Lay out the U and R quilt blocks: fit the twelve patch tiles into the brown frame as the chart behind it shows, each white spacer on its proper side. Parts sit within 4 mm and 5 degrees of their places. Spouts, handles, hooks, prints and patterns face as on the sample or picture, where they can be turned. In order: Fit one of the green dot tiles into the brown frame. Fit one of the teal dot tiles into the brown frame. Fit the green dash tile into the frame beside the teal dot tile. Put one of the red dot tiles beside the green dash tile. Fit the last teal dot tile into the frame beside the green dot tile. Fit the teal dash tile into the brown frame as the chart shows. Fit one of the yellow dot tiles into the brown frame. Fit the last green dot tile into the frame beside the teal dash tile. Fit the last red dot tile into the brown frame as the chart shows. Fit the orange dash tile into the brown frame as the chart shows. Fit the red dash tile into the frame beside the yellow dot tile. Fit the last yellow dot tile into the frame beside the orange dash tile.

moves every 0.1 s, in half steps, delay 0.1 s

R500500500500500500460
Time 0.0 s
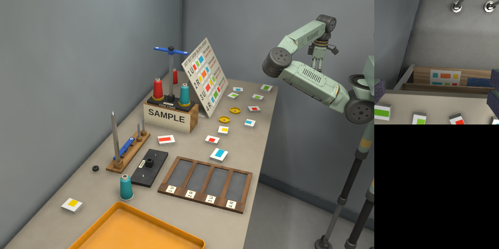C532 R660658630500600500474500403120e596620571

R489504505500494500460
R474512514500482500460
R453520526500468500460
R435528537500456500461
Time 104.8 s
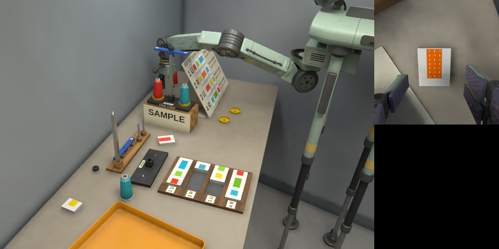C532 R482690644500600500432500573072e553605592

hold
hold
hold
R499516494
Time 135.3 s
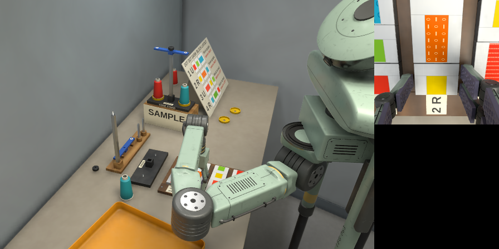C532 R516701482500600499595500469061e510644392

R498462498
R495442483e510480484
R493430464500498500536
R491430447
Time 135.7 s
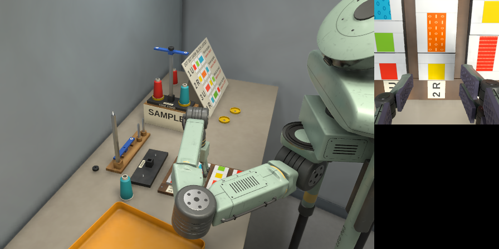C532 R514687477500600500595500470062e513639389

R489436436e553446440
R489446436e557446442
R489452443e551466451
R492464458e542468466
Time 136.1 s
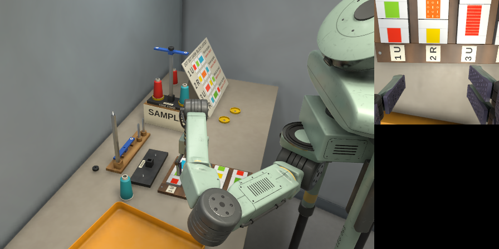C532 R512677465500600500595500470088e524630377

R496478473e535460477
R497488485e521472488
Re507490495
hold
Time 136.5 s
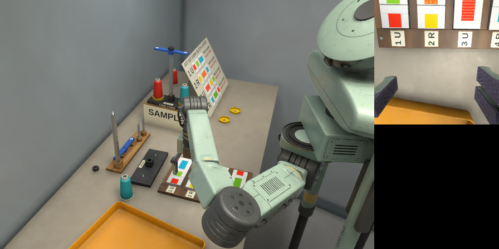C532 R512674461500600500595500470096e529625373

hold
hold
hold
hold
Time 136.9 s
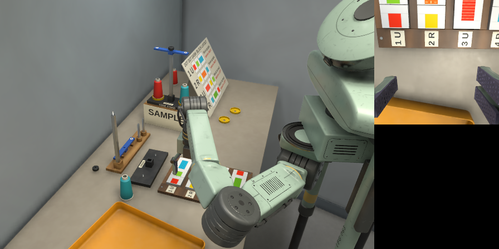C532 R512674461500600500595500470097e529625373

hold
hold
hold
hold
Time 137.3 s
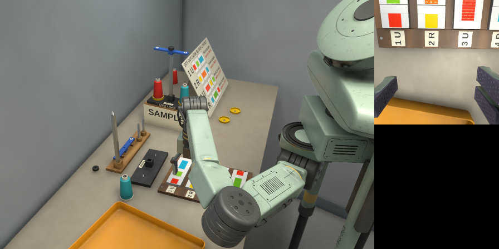C532 R512674461500600500595500470097e529625374

done
